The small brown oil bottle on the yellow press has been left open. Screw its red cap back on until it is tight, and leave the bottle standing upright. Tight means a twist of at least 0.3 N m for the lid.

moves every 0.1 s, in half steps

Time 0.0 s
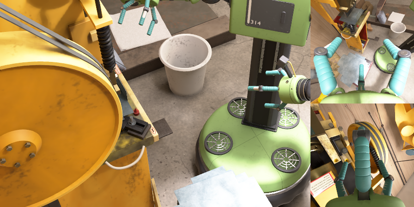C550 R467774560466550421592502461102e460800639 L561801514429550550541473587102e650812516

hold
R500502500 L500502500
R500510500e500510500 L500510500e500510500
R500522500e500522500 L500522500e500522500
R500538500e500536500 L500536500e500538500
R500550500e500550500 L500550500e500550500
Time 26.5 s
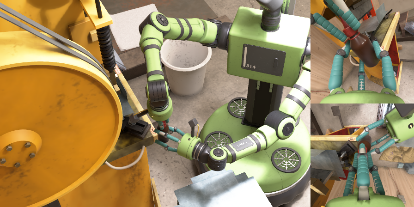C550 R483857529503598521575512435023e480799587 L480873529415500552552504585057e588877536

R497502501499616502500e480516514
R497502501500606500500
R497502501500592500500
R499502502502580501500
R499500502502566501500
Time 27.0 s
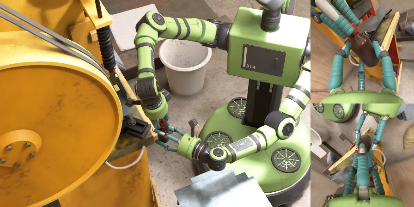C550 R482857529515598515521512403023e477800590 L480873529415500552552504585057e588878536

R499502502502556501500
R499502502502548501500e491498513
R500502500502542501500
R500502500501534503500e485510513
R500502500500528500500
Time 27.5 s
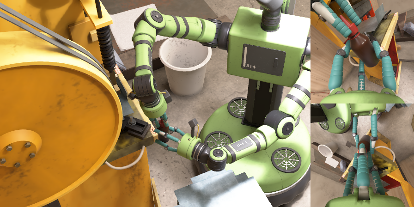C550 R482857529519598511493512401023e476799593 L480873529415500553553503584057e587877536

R497502501500520500500
R497502501
hold
hold
hold
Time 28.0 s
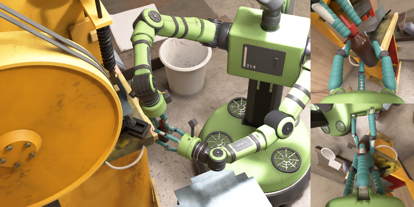C550 R482857529520598509488512401023e474801594 L480873529416500553553503584057e587876536

R500502500502502501523
hold
R500502500502502501500
hold
hold
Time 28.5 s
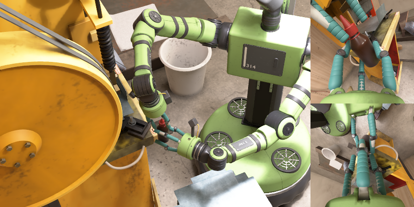C550 R482857529519598510487513402046e475801594 L480873529415500552552504585057e588877536

hold
R500498500499496502500
R500496500496476503500
R502492501490452506500
R502490501485424508500e496500507
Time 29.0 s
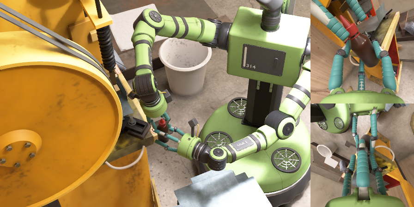C550 R482857529516598510499510401046e475800593 L480873529415500552552504585057e588877536

R504486502481404511500e494502513
R501484503480390513500
R504484502480382514500
R502484501481376515500
R504484502486376515500e491502518
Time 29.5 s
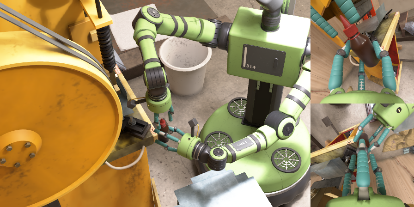C550 R483854530502600504566501425046e474800597 L480873529415500552552504585057e588877536

R504486502493374519500e493502510
R503488504501376521500e496502503
R503492504506376525500
R503492504507376526500
R504492502509374527500
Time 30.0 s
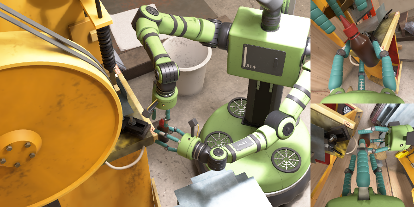C550 R483852530486599500599514496046e473800598 L480873529415500552552504585057e588877536

R504490502509374527500e495502511
R504490502509376527500e490506515
R504492502509376527500e486510520
R504494502511378528500e488508521
R505494503515378532500
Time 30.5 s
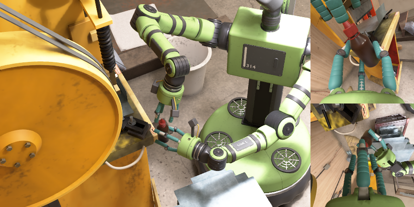C550 R484850531473596488567527570046e472801601 L480873529415500552552504585057e588877536

R507496504523384540500
R507500504532390549500e509490495
R506504505538396559500e515486483
R506506505542400565500e520482477
R506506505543402568500e521480479
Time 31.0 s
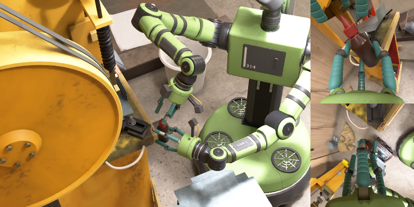C550 R485850531452586482495518598046e473799600 L480873529415500552552504585057e588877536

R508506506542404569500e521480484
R509504504541408567500e518484491
R509504504538412563500e513488495
R508504502534422557500
R508504502531432551500
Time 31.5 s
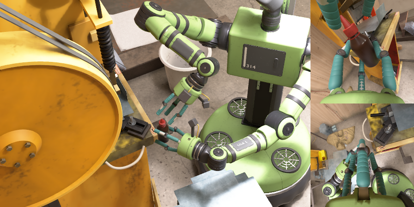C550 R487851532434567467441480578046e476796598 L480873529415500552552504585057e588877536

R506502501525444541500
R506502501520456532500
R504502502514472520500
R502502501508484511500
hold
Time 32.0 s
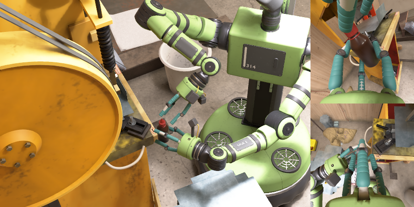C550 R487852532431560458430460559046e477795599 L480873529415500552552504585057e588877536

hold
hold
hold
R492506494
R483512489499500502500
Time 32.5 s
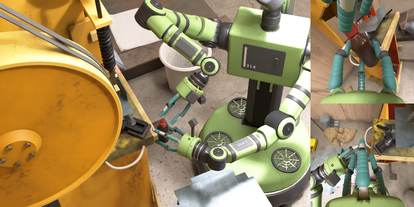C550 R487852532432559458429460558046e476795600 L480873529415500552552504585057e588877536

R476518486
R476520486
R478518487499500502500
R483514489e488516497
R488508492
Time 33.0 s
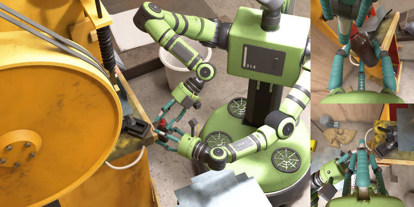C550 R483855529431558457430460559046e475797599 L480873529415500552552504585057e588877536

hold
hold
hold
R500500500
hold
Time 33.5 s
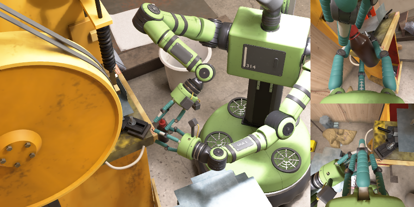C550 R482856529431558457430460559046e474798599 L480873529415500552552504585057e588877536

R500502500500498500464
hold
R500500500
hold
hold
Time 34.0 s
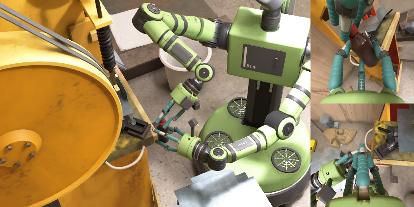C550 R482856529431558457429459558027e474798599 L480873529415500552552504585057e588877536

hold
L500500500500500500534
hold
hold
hold
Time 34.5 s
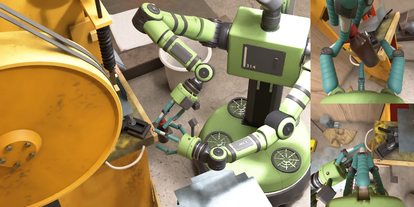C550 R482856529431558457429460558027e474799599 L480873529415500552552503585091e588877536

hold
hold
hold
hold
L515500492
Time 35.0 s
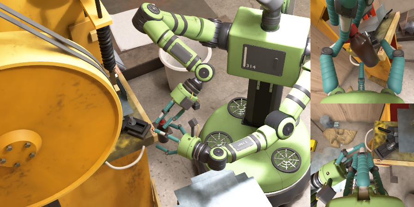C550 R482856529431558457429460558027e474799599 L480873529415500552552503585091e588877536

L540500477
L569500458
L592502445
R487496496500504500500 L601500440
R463492489500508500500 L598500441
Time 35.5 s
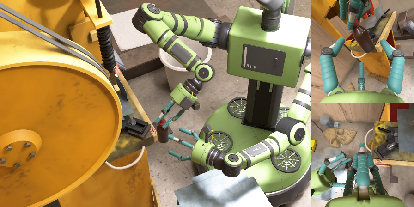C550 R482856529431558457430460558027e474799599 L494873520414500552552504586091e597882532

R432486480500512500500 L587500449
R404482473500516500500 L573500456
R385480466500520500500e482520514 L553500468
R374478461500524500500e486520502
R368480456500528500500e492520485 L515500492
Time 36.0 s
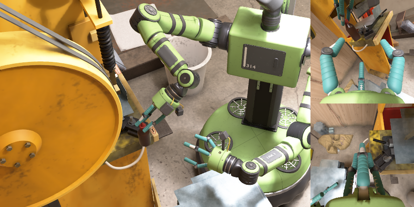C550 R463852523427559466437460566027e471801601 L505873513414500552552503586091e607884528

R365484452499532502500e502516468
R367490453499534502500e506518456
R373498460499534502500
R384512477499530502500
R396526498499522502500
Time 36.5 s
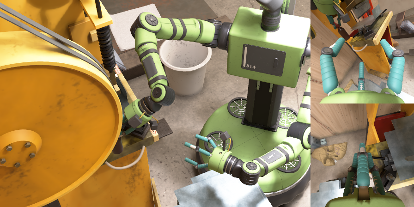C550 R439852516421559483453460578027e472805594 L506873513414500552552503585091e607884528

R414538520497514501500
R435544537499508502500
R455544542
R474540540500502500500
R485530531
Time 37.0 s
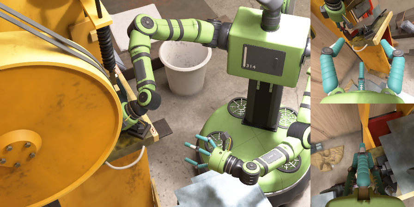C550 R428859522420558486457460581027e468809597 L506873513415500552552503585091e607884528

R493524523
R495516515
R497510510
hold
hold
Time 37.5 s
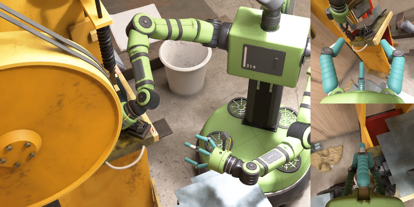C550 R427862525420559486457460581027e467810599 L506873513415500552552503585091e607884528

hold
hold
hold
R500504500e496510500
R500506500e496510500
